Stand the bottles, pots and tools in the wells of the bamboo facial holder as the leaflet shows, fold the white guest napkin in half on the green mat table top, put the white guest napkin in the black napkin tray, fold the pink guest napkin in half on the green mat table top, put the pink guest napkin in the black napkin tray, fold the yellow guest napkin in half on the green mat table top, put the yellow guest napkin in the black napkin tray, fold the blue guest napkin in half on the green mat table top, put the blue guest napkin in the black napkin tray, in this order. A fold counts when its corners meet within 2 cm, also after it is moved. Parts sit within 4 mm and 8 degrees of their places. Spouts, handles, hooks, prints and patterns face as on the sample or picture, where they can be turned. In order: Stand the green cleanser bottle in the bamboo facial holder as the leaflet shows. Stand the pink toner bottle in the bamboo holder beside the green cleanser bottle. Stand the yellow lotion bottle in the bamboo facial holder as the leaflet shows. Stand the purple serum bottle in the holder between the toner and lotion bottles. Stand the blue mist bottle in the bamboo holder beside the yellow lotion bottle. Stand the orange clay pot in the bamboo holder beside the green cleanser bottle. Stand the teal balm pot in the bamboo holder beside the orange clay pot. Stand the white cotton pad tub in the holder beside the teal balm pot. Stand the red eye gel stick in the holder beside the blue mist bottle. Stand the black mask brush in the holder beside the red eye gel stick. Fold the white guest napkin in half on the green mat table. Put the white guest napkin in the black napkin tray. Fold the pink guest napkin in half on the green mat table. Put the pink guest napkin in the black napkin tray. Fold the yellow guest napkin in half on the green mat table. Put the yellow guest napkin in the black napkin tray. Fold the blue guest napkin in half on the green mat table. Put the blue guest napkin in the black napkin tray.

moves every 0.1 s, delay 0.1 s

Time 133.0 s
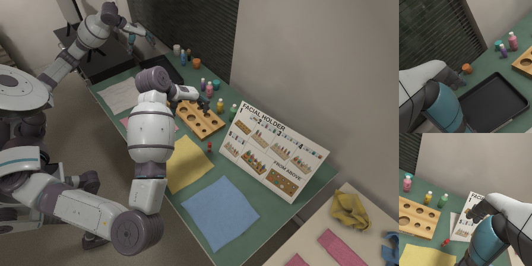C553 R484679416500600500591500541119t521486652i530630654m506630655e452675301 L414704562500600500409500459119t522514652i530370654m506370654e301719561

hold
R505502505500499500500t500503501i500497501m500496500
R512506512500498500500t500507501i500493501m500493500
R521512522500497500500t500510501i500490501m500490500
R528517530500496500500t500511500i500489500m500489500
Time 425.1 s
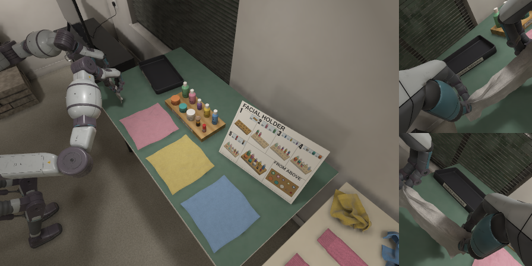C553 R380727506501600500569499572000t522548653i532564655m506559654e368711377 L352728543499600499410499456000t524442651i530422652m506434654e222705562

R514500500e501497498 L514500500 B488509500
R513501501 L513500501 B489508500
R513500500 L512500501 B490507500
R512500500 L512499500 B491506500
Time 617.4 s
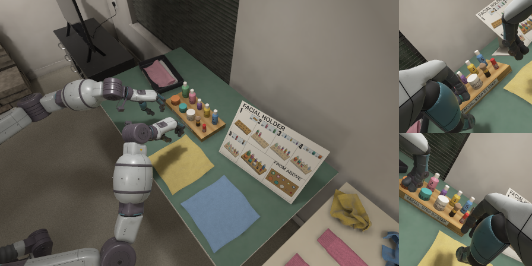C553 R466728421520596517574473562031t522533653i530583654m506584654e424734289 L443729460524597509409526467031t521468653i530417655m506416654e296714454

B491469500
B491470500
B491472500
B492474500
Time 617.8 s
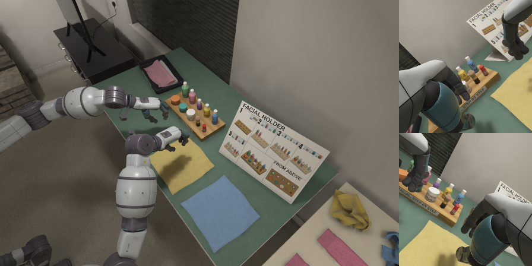C553 R470728410520596517574474562031t522533653i530583654m506584654e428734280 L447730449524597509409525467031t521468653i530417655m506416654e299714445

B493476500
B494478500
B494480500
B495482500
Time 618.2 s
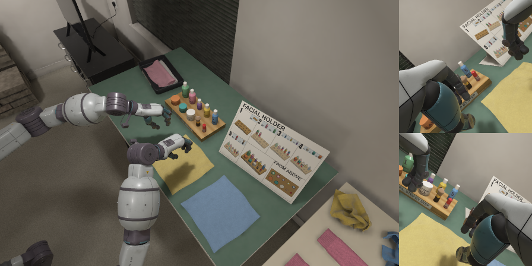C553 R474728400520596517574473562031t522533653i530583654m506584654e431734270 L451729439524597509409526467031t521468653i530417655m506416654e303714435

B496484500
B496487500
B497489500
B497492500
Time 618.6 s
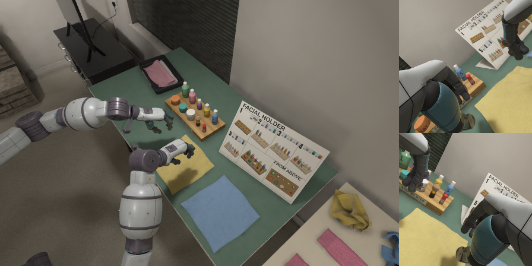C553 R476728393520596517574473562031t522533653i530583654m506584654e434734263 L454729432524597509409525467031t521468653i530417655m506416654e306714428

B498494500
hold
hold
hold
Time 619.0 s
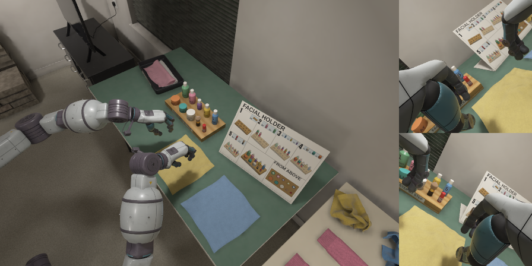C553 R477728391520596517574473562031t522533653i530583654m506584654e435734261 L454729430524597509409526467031t521468653i530417655m506416654e306714426

R497503496501499499500t500499500i500501500m500501500 L496503497501499499500i500499500
R494506491502499498500t500495500i500505500m500504500 L491506491501499497500t500504500i500496500m500496501
R490510485503498496500t500492500i500508500m500508500 L486510486502498496500t500507500i500492500m500493501
R486511483504498495500t500490500i500510500m500510500 L483511484502498495500t500510500i500490500m500490500
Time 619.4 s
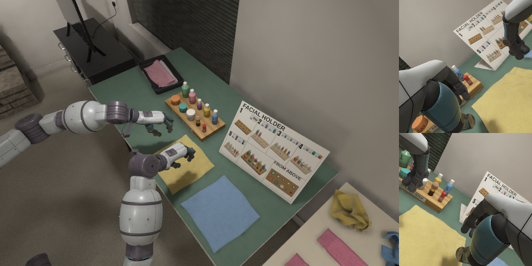C553 R476730389521596518573472562033t521531653i530585654m506585654e435736259 L453731429526596510410527467032t521468653i530416655m506416654e304716427

R485514480505497495500t500489500i500511500m500511500 L481514483503498494500t500511500i500489500m500489500
R486514480505497496500t500488500i500511500m500511500 L481514482503498494500t500512500i500489500m500489500
R487514480505497496500t500488500i500511500m500511500 L481514482503497494500t500512500i500489500m500489500e477516502
R487513481504497496500t500491500i500509500m500508500 L482513482502497494500t500510500i500491500m500491500e478514501
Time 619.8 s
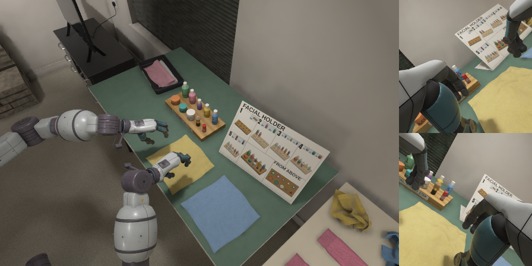C553 R470735381528592526568462562062t521517653i530599654m506600654e433746243 L445736421534593515414537465061t521483654i530401655m506401655e292725428

R486514481504497495500i500505500m500505500 L481514482502498495500t500506500
R486513481505498495500e495513468 L481514482502498495500
R485515481505498496500 L481514482503498494500
R487514481504497496500 L482514482503497494500
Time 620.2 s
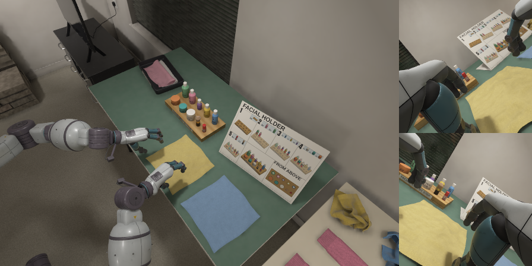C553 R464740374534588533563453562076t521510653i530606655m506606654e430752230 L437741414541589519419545463076t521490654i530394655m506394655e284732428

R488516482504497495500 L483515483503497495500
R489519484504497496500 L484517484502498495500e484517495
R492523489503498498500 L487522487502499496500e485515495
R496524494 L491525492501499498500e488514495
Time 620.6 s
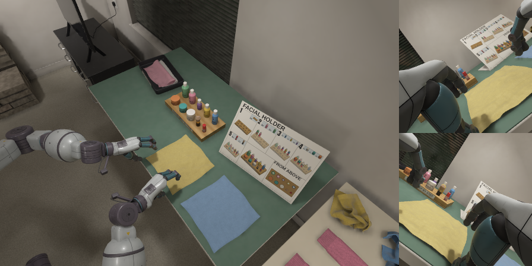C553 R460746368537584539558446561076t521510653i530606655m506606654e427756221 L431746408547585523424552462076t521490654i530394655m506394655e279738427

R498526498 L496528496e493514494
R500527500 L500528499e496514494
R501524500 L501527500e496512495
R501522500 L501523501e497510496
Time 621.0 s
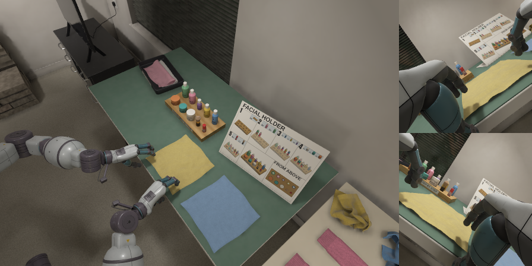C553 R459757366537584540557445561076t521510653i530606655m506606654e423761216 L429758406548584524425554462076t521490654i530394655m506394655e275745424

R500516500 L500518501e497507497
R500513500 L500513500
R500506500 L500507500
hold
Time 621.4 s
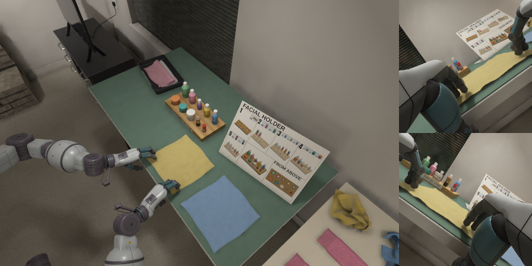C553 R459764366537584540557445561076t521510653i530606655m506606654e421763215 L429765406548584524425554462076t521490654i530394655m506394655e274747423

hold
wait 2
R500501500 L500501500
R500504500 L500504500
R500508500 L500508500
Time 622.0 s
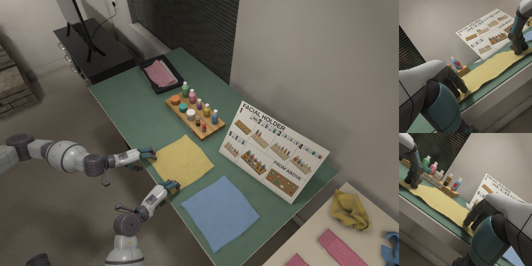C553 R459764366537584540557445561076t521510653i530606655m506606654e421764215 L429765406548584524425554462076t521490654i530394655m506394655e274747423

R500508500 L500508500
R500508500 L500508500
R501507501
Li500502500
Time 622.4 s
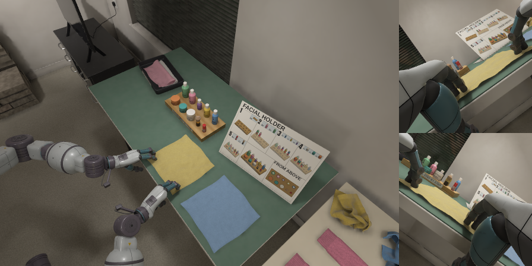C553 R459765366538583541557444560077t521510653i530607654m505608654e420765215 L428766406549583525425555463078t521490654i530392655m506392654e273749422

R501507501m501498501 L502507501m501503500
Ri500498500 Li500503500
R500507500m501497501 L500507499
R498507499 L497507498m500504501
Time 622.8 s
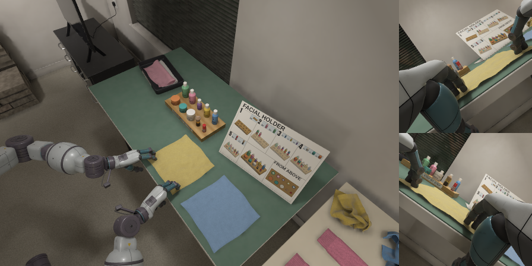C553 R459765366539583541557444560078t521510653i530608654m506608654e419765215 L428767406549583525426556463078t521491654i530392655m506392654e273749422

R495507497i500497500m500496500 L495507495i499504500
R492507495i500496501m501494500 L493507494m500506500
R491506494 L491507492i499506500m501509499
R490506493i500493501m501491500 L490506492i500507500m501511499
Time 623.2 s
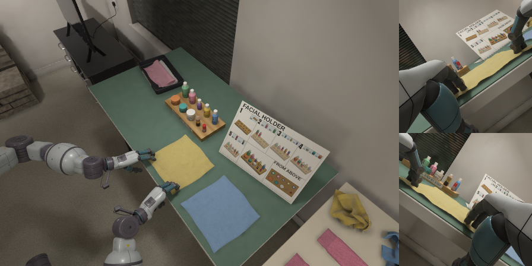C553 R457766364539583541557444560081t521510653i530610655m506612655e418766213 L426767405550583525426556463081t521491654i529390654m505388655e271750422

R490506493m500490499 L490506492i500508500m501512499
R490506493i500492500m500489499 L491506492i500508500m501513498
R490506493498500501500i500491500m500488499 L491507492i500509500m501514498
R490507493i500490500m500487499 L490507492i501509500m500514498
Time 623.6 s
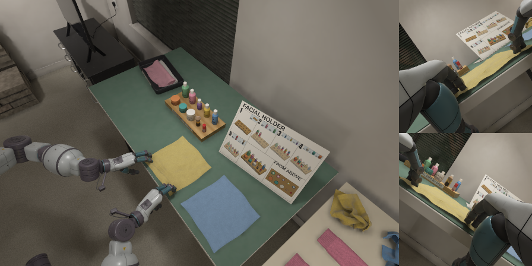C553 R453766362539582541557443560080t521510653i530609655m506611655e417767210 L423767402550583525426556463080t521491654i529391654m506389655e269750422

R490507493m500487499 L490507492m500515499
R490507493i500490500m500487498 L490506492i501509501
R491507493m501486498 L491506492i500509501m500516499
R492507494m501486498 L492507493i500509501m500516498
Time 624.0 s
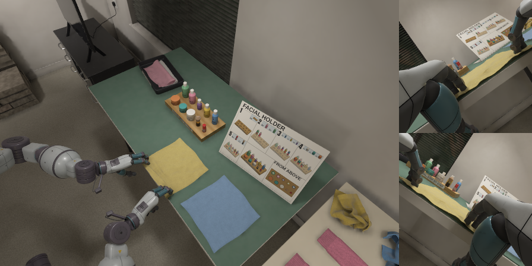C553 R450765359539582541556443560079t521510653i530608655m505609655e416767208 L419767400550583525426556463078t521491654i530393655m506391655e266751421

R493507495i500490499m501486498 L494507495i500509500
R494507496 L495507496m501515498
Rm500486498
Lm501515498
